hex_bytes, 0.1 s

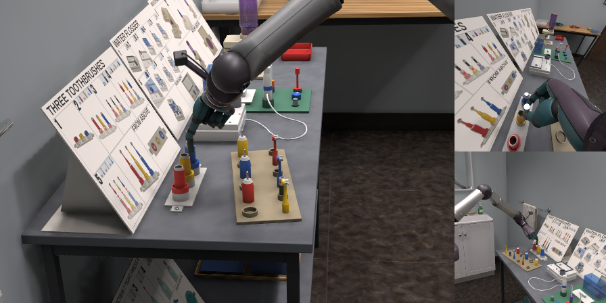R -105 584 1459, -50 86 11, 22 0 98, 3, tips 15 33 124, 16 57 126, 7 45 62, -10 43 56, -22 42 51. Base. Camera 718, -2 40 92, 100 5 0

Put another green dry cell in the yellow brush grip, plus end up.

80D80A81584C7F382EFFC800800800800800800800800800800800800800800800800800800
